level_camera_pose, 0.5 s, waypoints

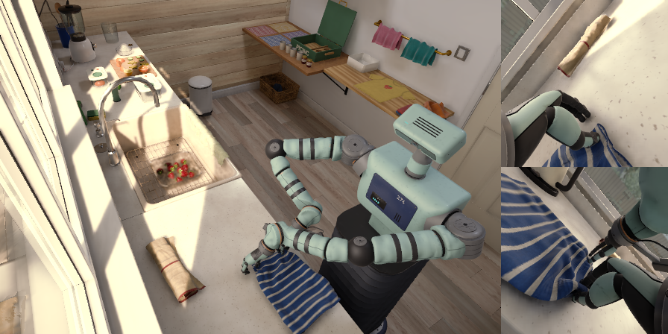R 192 1131 755, -12 99 -7, -85 -14 -51, 1, tips 13 29 105, 17 42 105, 4 43 106. L 69 1139 683, 4 100 2, 88 -5 48, 28, tips 12 -19 105, 18 -59 105, 4 -60 105. Base. Camera 2063, 4 67 74, 100 -6 0
R548783439488599493415486449001t500500500i500500500m500500500 L517785421504600502588495548028t500500500i500500500m500500500 B500500500

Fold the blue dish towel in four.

R548783439488599493415486449000t502524490i499485493m500492496 L520773418503600502588497548028t500501500
